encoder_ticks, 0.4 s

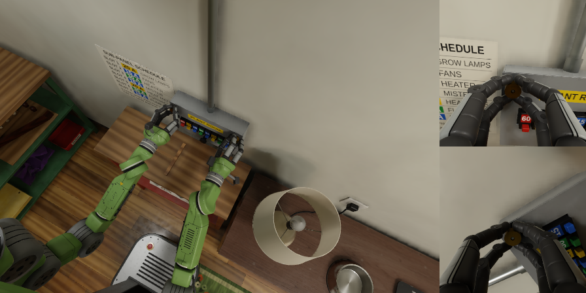R joints -12 -29 62 80 -19 -30 -118, 662 -127 1164, 100 1 0, 0 51 -86, 2, tips 18 -11 147, 18 7 147, -18 8 148, -18 -8 147. L joints -11 -16 39 97 -12 -37 121, 661 133 1163, 100 0 0, 0 -100 5, 2, tips 19 10 146, 18 -8 147, -18 -7 148, -18 8 148. Torso joints 754. Base. Camera 296 -211 1972, 36 14 -92, 45 -89 4
1915,1721,2757,2954,1829,1710,711,2,18,-11,147,18,7,147,-18,8,148,-18,-8,147,1922,1865,2493,3153,1916,1626,3421,2,19,10,146,18,-8,147,-18,-7,148,-18,8,148,754,0,0,2048

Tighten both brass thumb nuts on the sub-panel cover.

1913,1755,2697,3002,1848,1687,1290,0,18,22,127,18,-33,115,-18,-33,114,-18,32,116,1919,1846,2525,3133,1900,1629,2847,0,18,-23,127,18,32,116,-18,35,115,-18,-35,115,754,0,0,2048
